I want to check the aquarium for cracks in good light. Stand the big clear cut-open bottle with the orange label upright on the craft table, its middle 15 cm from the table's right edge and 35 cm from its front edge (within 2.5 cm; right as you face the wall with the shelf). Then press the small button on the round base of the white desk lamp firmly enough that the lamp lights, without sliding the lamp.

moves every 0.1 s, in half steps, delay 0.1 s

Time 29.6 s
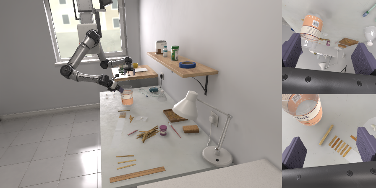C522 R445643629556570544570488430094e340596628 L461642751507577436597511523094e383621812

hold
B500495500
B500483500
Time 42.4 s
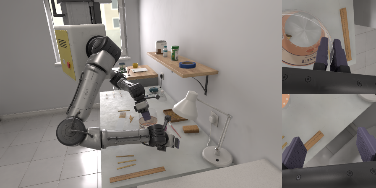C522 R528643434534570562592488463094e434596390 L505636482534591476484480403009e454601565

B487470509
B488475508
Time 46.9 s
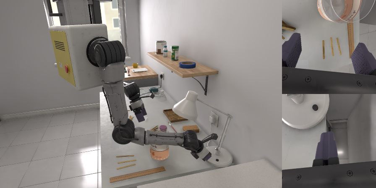C522 R584675446561577518528500404000e473625441 L495636492534592479487483402094e442602572

R556520535499510502500e563484550 L488496517
R535514521499508502500e543486534
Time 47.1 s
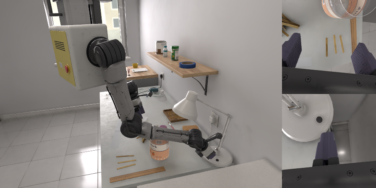C522 R592678452561578515523500403000e485622453 L493635495534592479487483402094e439601577

R516508508e522492523
R505502504
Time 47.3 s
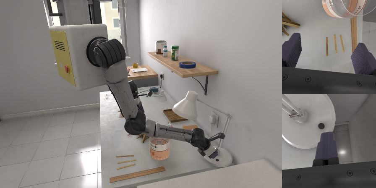C522 R594679453561578514521500402000e488621455 L493635495534592479487483402094e439601577

L498502499
hold
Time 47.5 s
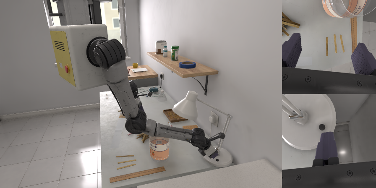C522 R594679453561578514522500402000e488621456 L493635495534592479487483402094e439601577

R502500501 L500500500
R516506510
R533512520
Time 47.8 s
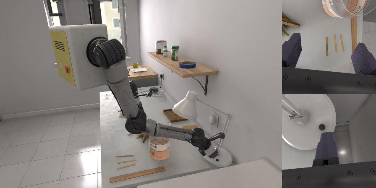C522 R595679454561578514522500402000e488621456 L493635495534592479487483402094e439601576

R549518530
R550524533
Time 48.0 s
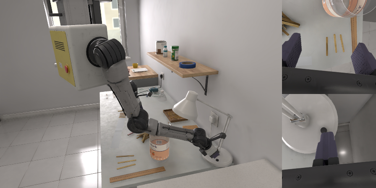C522 R599681457561578514522500402000e495619457 L493635495534592479487483402094e439601577

R532532522
R512534508
